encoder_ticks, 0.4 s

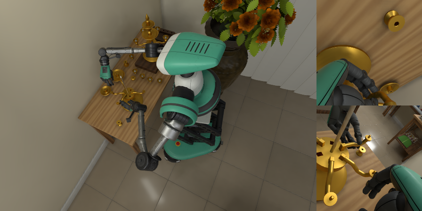R joints 80 7 -45 44 82 -94 -74, 604 -28 882, -3 1 -100, -24 97 1, 25, tips 15 27 125, 23 67 126, 7 66 126, -10 40 66, -21 40 59. L joints 48 61 -67 135 17 -57 -115, 487 103 853, 94 -34 -7, 10 8 99, 4, tips 15 -37 125, 24 -56 125, 5 -56 126, -10 -43 56, -22 -42 51. Torso joints 200. Base. Camera -24 602 2022, 20 -41 -89, -96 -27 -9
2957,2133,1538,2551,2986,978,1203,25,15,27,125,23,67,126,7,66,126,-10,40,66,-21,40,59,2595,2738,1282,3587,2236,1398,743,4,15,-37,125,24,-56,125,5,-56,126,-10,-43,56,-22,-42,51,200,0,0,2048

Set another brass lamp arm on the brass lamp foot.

2956,2134,1538,2553,2986,978,1203,25,15,27,125,23,67,126,7,66,126,-10,41,65,-21,40,60,2590,2738,1279,3582,2227,1405,746,0,15,-58,117,21,-45,121,5,-46,120,-10,-43,56,-21,-41,51,200,0,0,2048
